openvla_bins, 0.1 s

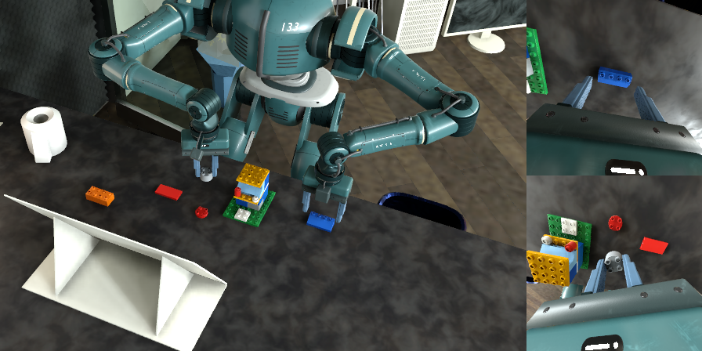R -142 -12 1522, -4 71 71, -100 3 -8, 30. L 147 89 1514, -5 72 70, 93 29 -24, 76. Base. Camera 1169, 4 -71 -70

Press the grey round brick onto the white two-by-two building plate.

141 135 116 128 141 140 0 128 128 128 128 128 128 175 128 128 128
